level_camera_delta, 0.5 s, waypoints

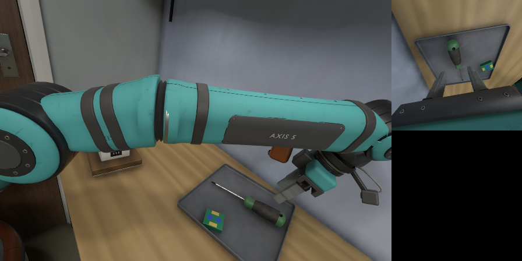R 269 284 316, -31 93 21, -56 0 -83, 50. Camera 389, 9 45 89, 98 -19 0

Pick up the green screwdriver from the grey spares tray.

R502512499500500500500
